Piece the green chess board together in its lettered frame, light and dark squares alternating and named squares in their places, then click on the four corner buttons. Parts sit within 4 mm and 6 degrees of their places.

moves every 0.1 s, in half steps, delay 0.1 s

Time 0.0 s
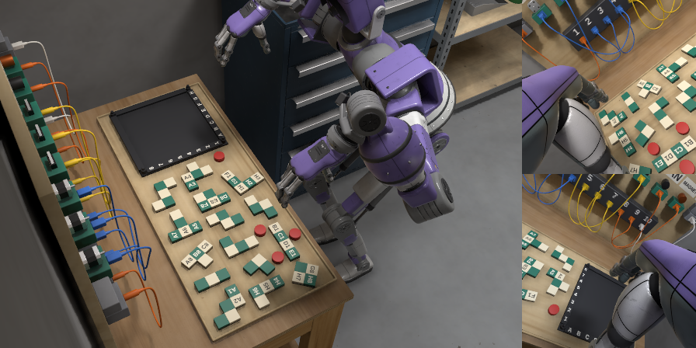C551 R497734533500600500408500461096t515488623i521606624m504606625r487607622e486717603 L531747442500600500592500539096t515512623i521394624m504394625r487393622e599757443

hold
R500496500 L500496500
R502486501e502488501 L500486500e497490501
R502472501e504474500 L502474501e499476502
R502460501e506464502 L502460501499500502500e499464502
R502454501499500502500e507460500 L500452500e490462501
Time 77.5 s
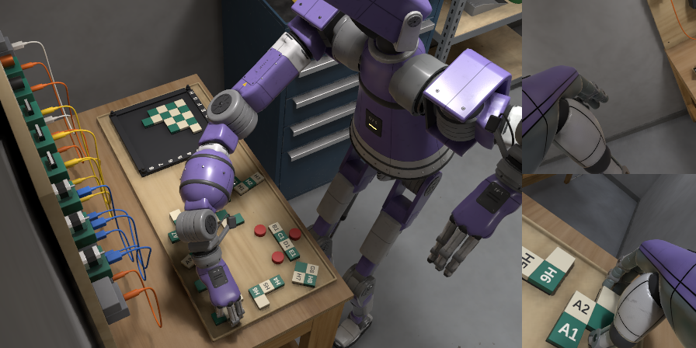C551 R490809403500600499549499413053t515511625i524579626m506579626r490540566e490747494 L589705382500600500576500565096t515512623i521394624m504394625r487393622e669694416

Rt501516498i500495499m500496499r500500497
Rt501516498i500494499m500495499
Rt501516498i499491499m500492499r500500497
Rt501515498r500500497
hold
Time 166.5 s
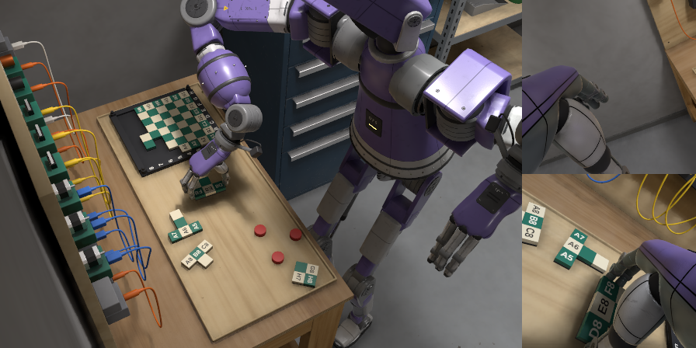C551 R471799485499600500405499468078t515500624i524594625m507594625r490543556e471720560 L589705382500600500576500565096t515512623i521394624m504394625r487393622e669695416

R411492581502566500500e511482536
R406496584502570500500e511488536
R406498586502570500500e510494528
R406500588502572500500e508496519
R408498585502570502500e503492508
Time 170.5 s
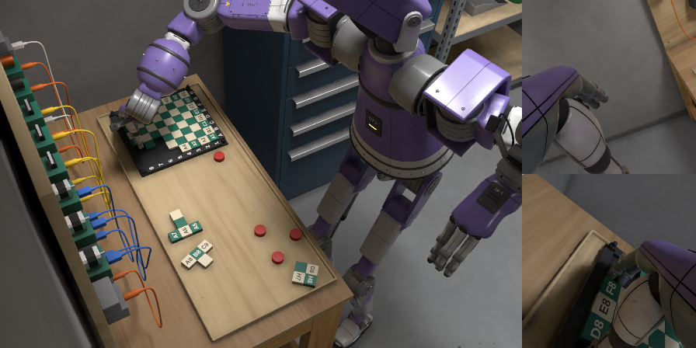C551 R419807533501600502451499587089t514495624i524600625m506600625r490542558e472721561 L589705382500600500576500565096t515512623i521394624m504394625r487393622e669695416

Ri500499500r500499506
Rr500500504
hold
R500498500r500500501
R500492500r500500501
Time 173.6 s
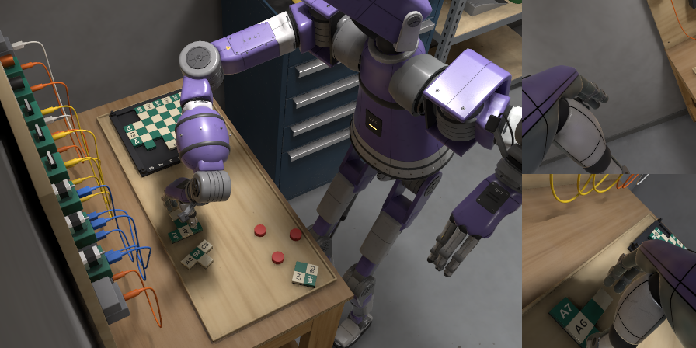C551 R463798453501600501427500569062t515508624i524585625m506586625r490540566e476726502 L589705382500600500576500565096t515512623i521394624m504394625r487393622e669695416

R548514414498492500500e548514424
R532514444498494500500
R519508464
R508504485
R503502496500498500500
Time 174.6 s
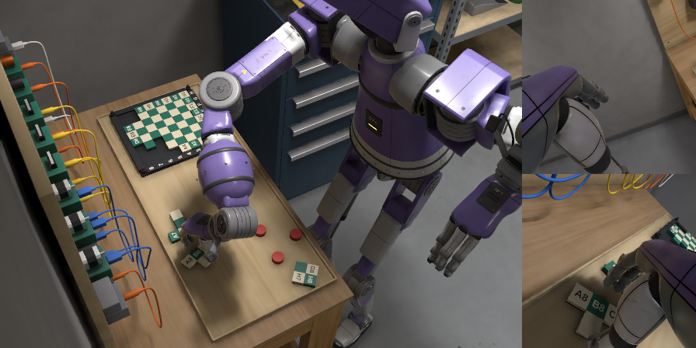C551 R472801436500600500423500564062t515508624i524585625m506586625r490540566e485729489 L589705382500600500576500565096t515512623i521394624m504394625r487393622e669695416

R500526498
R500526500
R500522500
R500514500
R500508500
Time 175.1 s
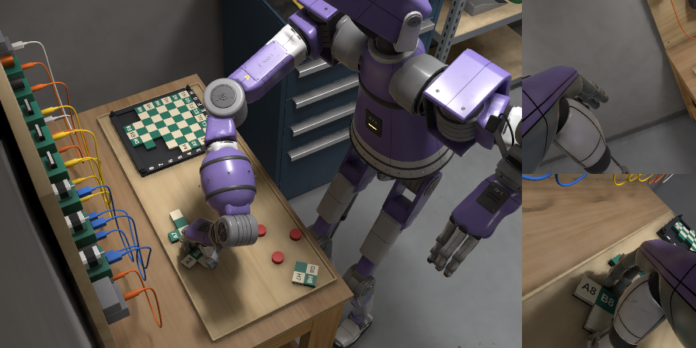C551 R472808435499600501423499564062t515508624i524585625m506586625r490540566e487733488 L589705382500600500576500565096t515512623i521394624m504394625r487393622e669695416

hold
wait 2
Rt500506500i500494500m500495500
hold
Rm500495500
Rt500499500i500499500m500495500
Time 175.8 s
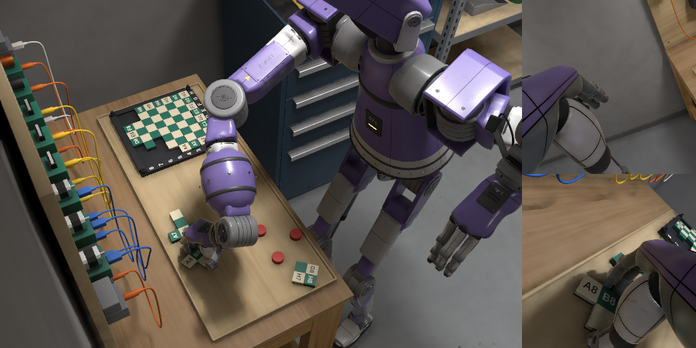C551 R472808435499600501423499564054t515512624i524581625m506582625r490540566e487733488 L589705382500600500576500565096t515512623i521394624m504394625r487393622e669695416

Rt500499500m500495500
Rt500504500i500498500m500499500
Rt500512499i500496500m500498499r500500498
Rt501517498i499493499m500496498r500500497
Rm500494498
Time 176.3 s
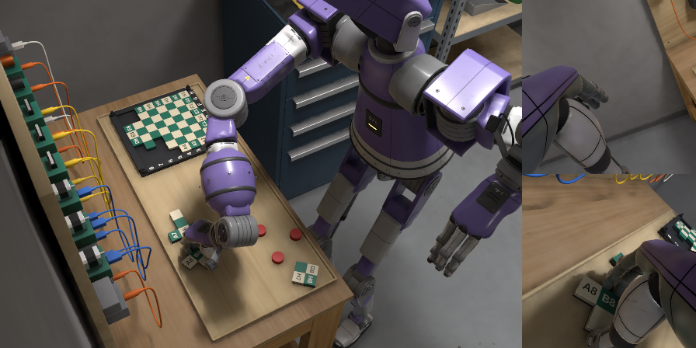C551 R472808435499600501423499564052t515513624i524580625m506580625r490540565e487733488 L589705382500600500576500565096t515512623i521394624m504394625r487393622e669695416

R500496500t501515498i499491499m500492498r500500497
R500492500m500492499r500500497
R500482500
R500472500r500500497
R500466500
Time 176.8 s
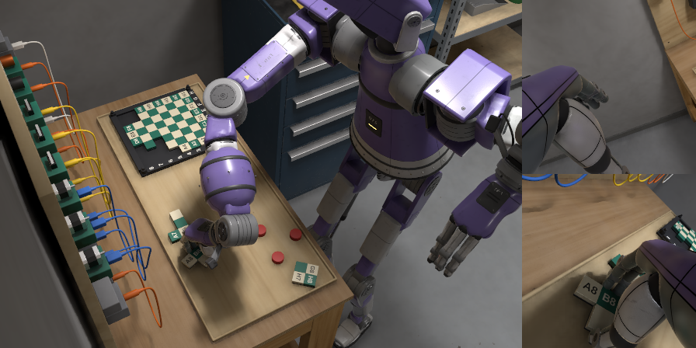C551 R472805436499600501423499564051t515514624i523579625m506580625r490540561e486731489 L589705382500600500576500565096t515512623i521394624m504394625r487393622e669695416

R500470500r500501497
R500480500
hold
Rr500501499
hold
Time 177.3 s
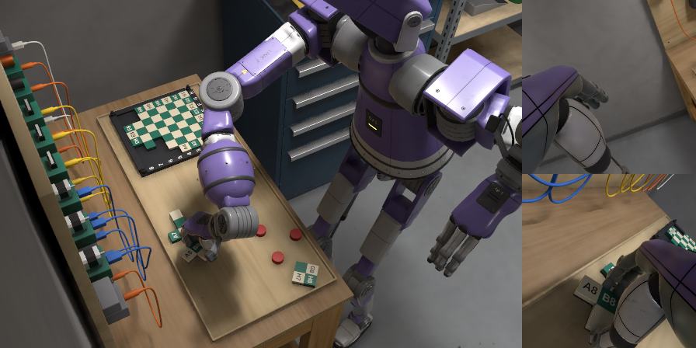C551 R472800436499600501423499564051t515514624i523579625m506580625r490542557e485729489 L589705382500600500576500565096t515512623i521394624m504394625r487393622e669695416

hold
R504492501499500504500r500501499
R508486501499500506500e498486498
R514482502499500510500
R518486500500500514500
R516506502500500512500
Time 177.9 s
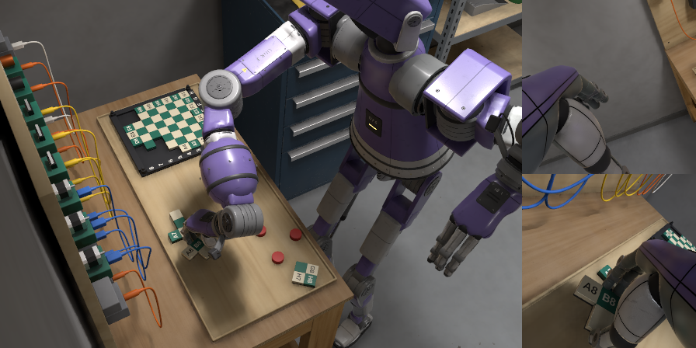C551 R474797436493600500424495564051t515514624i523579625m506579625r490543556e485727488 L589705382500600500576500565096t515512623i521394624m504394625r487393622e669695416

R510524501499500508500
R506536501499500504500
R502538500
R500534500
R500528500
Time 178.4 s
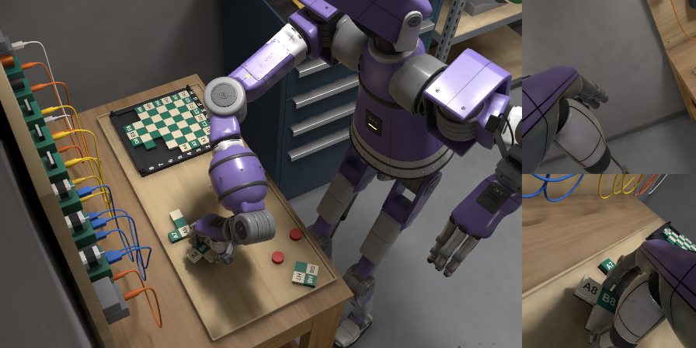C551 R476804436488599500424491564051t515514624i523579625m506579625r490543556e488732487 L589705382500600500576500565096t515512623i521394624m504394625r487393622e669695416

R500520498
R502512500
R500506500
hold
hold
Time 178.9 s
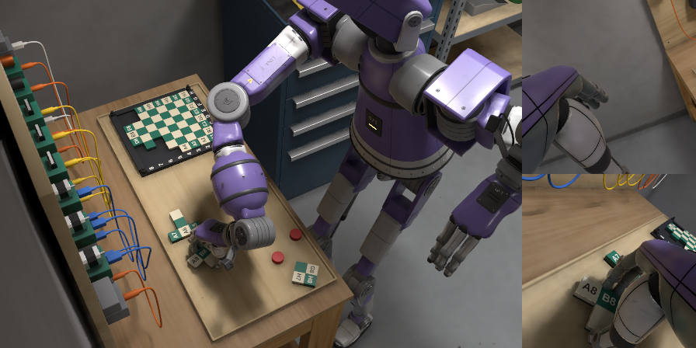C551 R476808436488599500424491564051t515514624i523579625m506580625r490543556e489734487 L589705383500600500576500565096t515512623i521394624m504394625r487393622e669695416

Rt500511499i500494500m500495499
Rt500504500i500498500m500498500
Rt500499500i500501500m500501500
Rt500499500m500501500
Rt500498500i500502500m500502500
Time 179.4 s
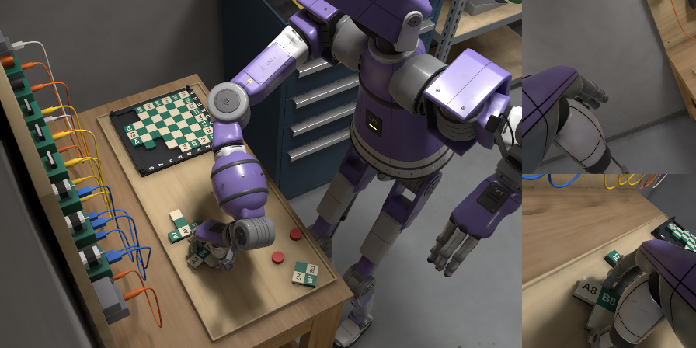C551 R476808436488599500424491564054t515513624i524581625m506581625r490543556e489734487 L589705382500600500576500565096t515512623i521394624m504394625r487393622e669695416

Rt500497500i500502500m500502500
Rt500493500i500506500m500505500r500499502
Rt500492500m500505500r500499505
Rt500492500r500499505
Rt500494500r500499506
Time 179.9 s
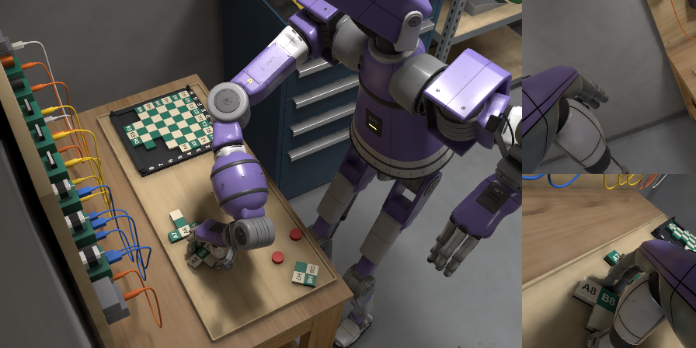C551 R476808436488599500424491564064t515508624i524587625m506586625r490542559e489734487 L589705383500600500576500565096t515512623i521394624m504394625r487393622e669695416

Rt500495500r500499505
Rr500499504
R500500500
R500496500r500500501
R500488500
R500480500t500502500
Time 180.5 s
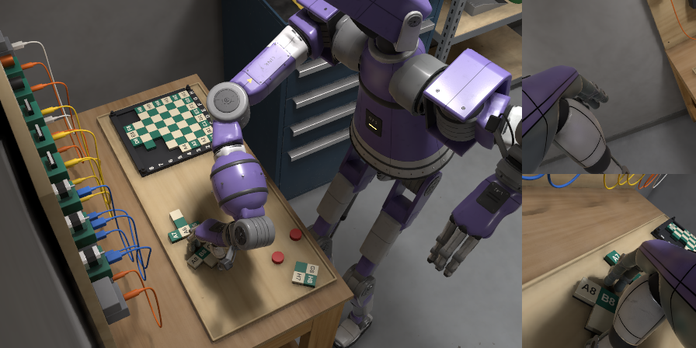C551 R476807436488599500424491564069t515503624i524587625m506587625r490540565e488734487 L589705382500600500576500565096t515512623i521394624m504394625r487393622e669695416

R500476500t500503500
R500484500t500503500
R500494500
Rt500501500
hold
R500496500t500503500i500498500m500498500
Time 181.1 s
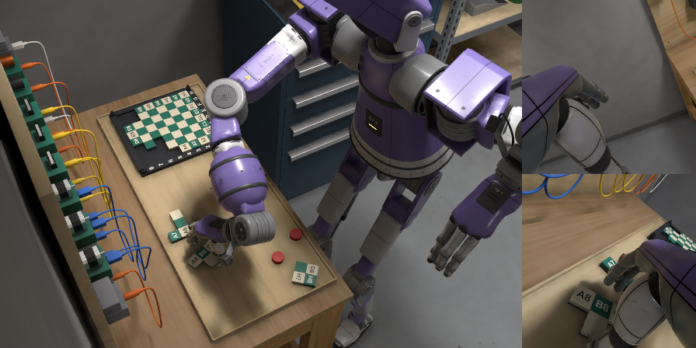C551 R476804436488599500424491564067t515506624i524587625m506587625r490541566e487732487 L589705382500600500576500565096t515512623i521394624m504394625r487393622e669695416

R500476500500500498500t500505500e492480501
R498460500501500494500t500502500
R496482501500500486500
R496514501499500480500
R498520502500500484500
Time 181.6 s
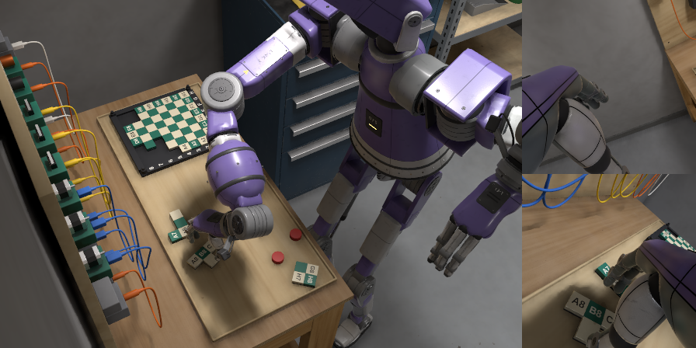C551 R476799436495600500423496564062t515509624i524585625m506585625r490541566e485729489 L589705382500600500576500565096t515512623i521394624m504394625r487393622e669695416

R498508500
hold
hold
R500512498
R500522498502500502500
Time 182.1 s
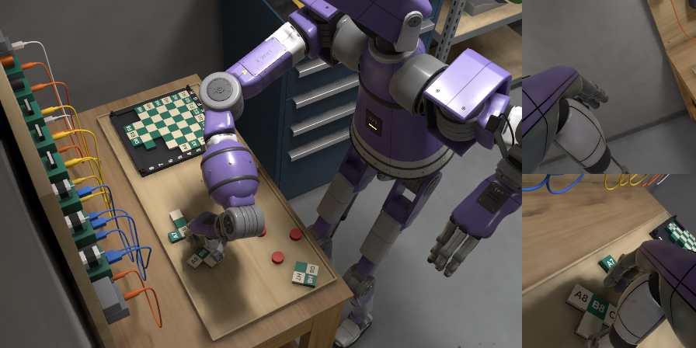C551 R476801436500600500423500564062t515509624i524585625m506585625r490541566e485730489 L589705382500600500576500565096t515512623i521394624m504394625r487393622e669695416

R500528500
R500526500
R500520500
R502514500
R500508500
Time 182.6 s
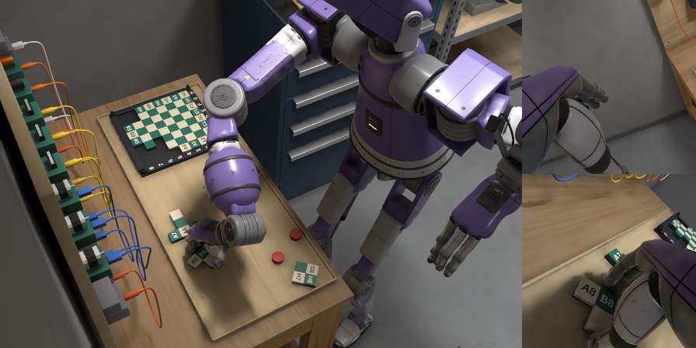C551 R476807436499600501423499564062t515509624i524585625m506585625r490541566e487733488 L589705382500600500576500565096t515512623i521394624m504394625r487393622e669695416

hold
R500500500
hold
Rt500503500i500497500m500497500
Rt500505500i500495500m500495500
Rt500505500i500495500m500495500
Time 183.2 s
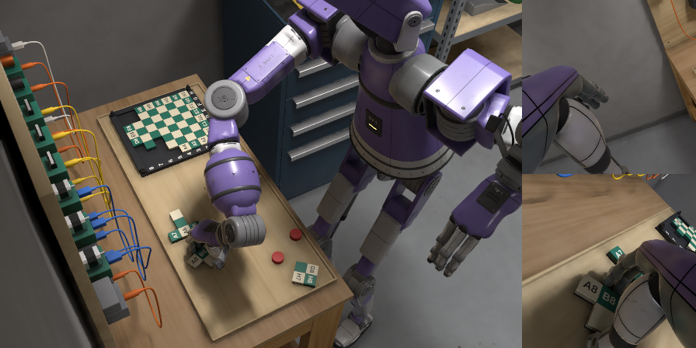C551 R476808436499600501423499564059t515510624i524584625m506584625r490541566e487734488 L589705382500600500576500565096t515512623i521394624m504394625r487393622e669695416

Rt500505500i500495500m500495500
Rt500499500i500495500m500495500
Rt500502500i500499500m500499500
Rt500509499i500498499m500498499r500500499
Rt501516499i499496500m500496499r500500497
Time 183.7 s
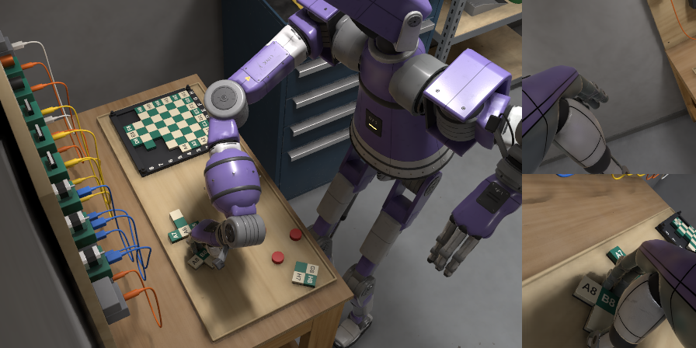C551 R476808436499600501423499564053t515511624i524579626m506579626r490541566e487734488 L589705382500600500576500565096t515512623i521394624m504394625r487393622e669695416

Rt501516498i499494499m500494498
Rt501515498i499492499m500492498r500500497
Ri500491499m500491498r500500497
hold
Rr500500497
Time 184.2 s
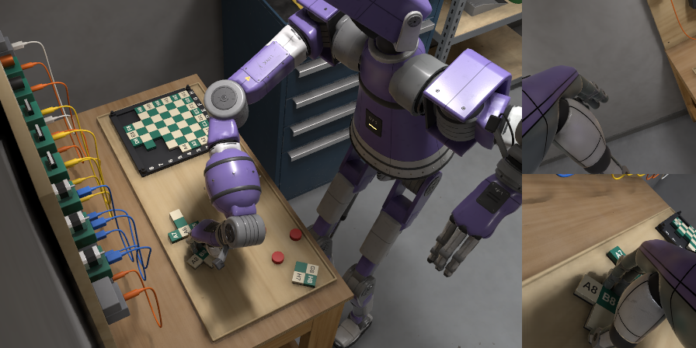C551 R476808436499600501423499564051t515514624i524579625m506580625r490541561e487734488 L589705382500600500576500565096t515512623i521394624m504394625r487393622e669695416

hold
R500494500r500501497
R500486500
R500476500
R500468500r500501499
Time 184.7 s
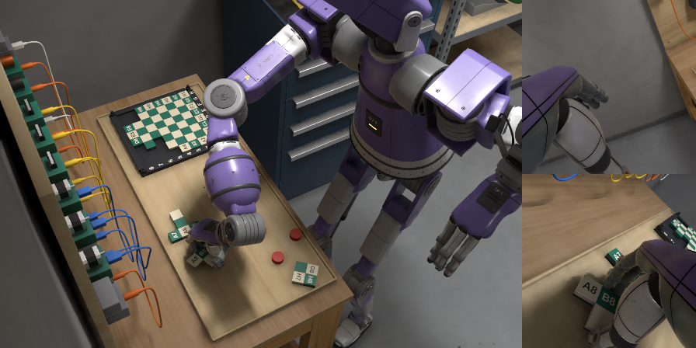C551 R476805436499600501423499564051t515514624i524579625m506579625r490542557e486732488 L589705382500600500576500565096t515512623i521394624m504394625r487393622e669695416

R500468500
R500476500e494480499
R500486500
hold
hold
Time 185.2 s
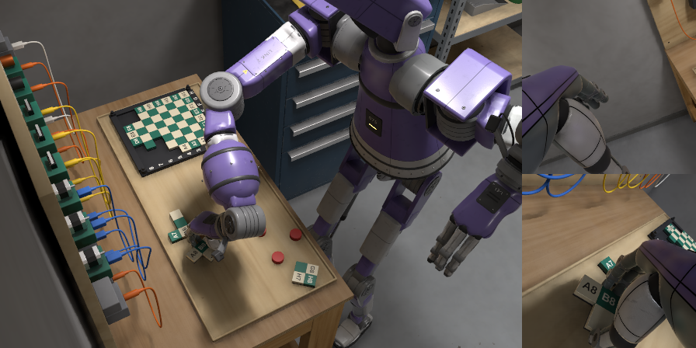C551 R476800436499600501423499564051t515514624i524579625m506579625r490542556e485729489 L589705382500600500576500565096t515512623i521394624m504394625r487393622e669694416

hold
R494496511500496500500
R486494526500488502500
R471490551500478502500
R460488571498468502500
R447488592498460502500e437466613
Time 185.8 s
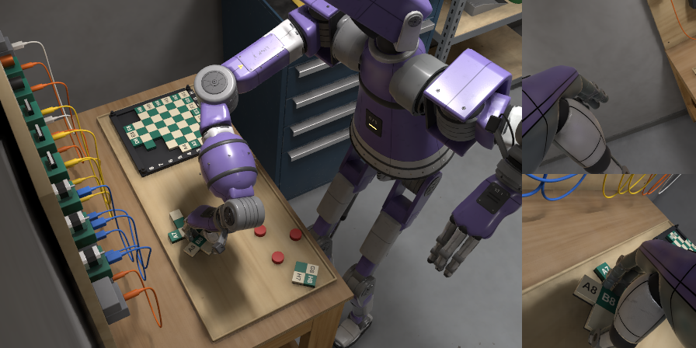C551 R472799443498600500416498555051t515514624i524579625m506579625r490542556e477726501 L589705382500600500576500565096t515512623i521394624m504394625r487393622e669694416

R442492603498454502500e442462630
R441496609498452502500e455464643
R441498611498454502500e472468652
R441500611498454502500e489470658
R441500609498454502500e507472660
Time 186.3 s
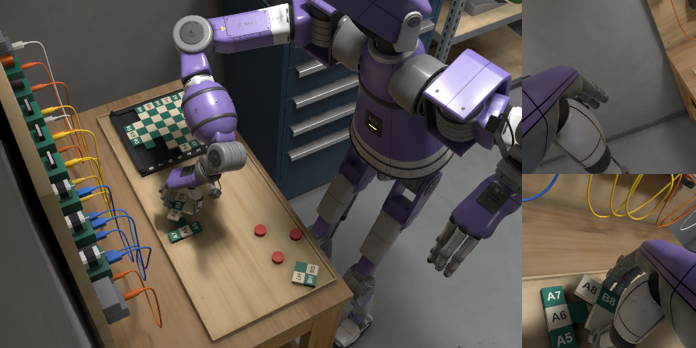C551 R458797468496600497402497520051t515514624i524579625m506579625r490542556e467718530 L589705382500600500576500565096t515512623i521394624m504394625r487393622e669695416

R441500611496452501500e526478667
R439500611494452501500e547484664
R439502611496452501500e564496654
R439500611496452501500
R444504600496458501500
